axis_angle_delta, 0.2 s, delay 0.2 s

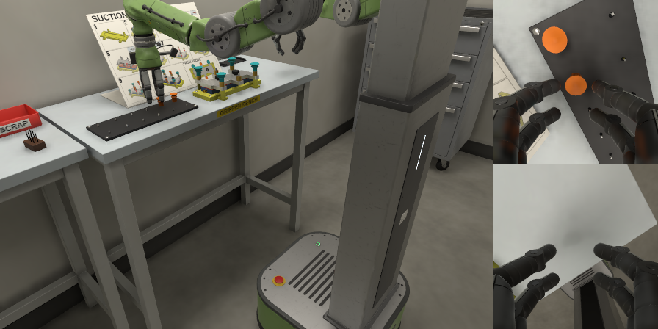R 450 -278 956, 0 0 -100, -59 -81 0, 40, tips 19 -28 147, 18 28 147, -18 28 146, -18 -28 147. L 536 281 904, 0 0 -100, -91 41 1, 33, tips 18 25 147, 18 -25 147, -18 -25 147, -18 25 147. Base. Camera -385 821 1258, 60 -62 -51, -72 -69 -2

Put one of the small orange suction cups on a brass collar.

right position: 0.0 0.0 0.0; gripper: 4.0; thumb: 0.0 -0.1 0.0; index: 0.0 0.1 0.0; middle: 0.0 0.0 0.0; ring: 0.0 0.0 0.0
left position: 0.0 0.1 -0.5; rotation: -0.13 -0.99 -0.03 0.1; gripper: 3.2; thumb: 0.0 -0.3 0.0; index: 0.0 0.3 0.0; middle: 0.0 0.3 0.0; ring: 0.0 -0.3 0.0
base: 0.0 0.0 0.0
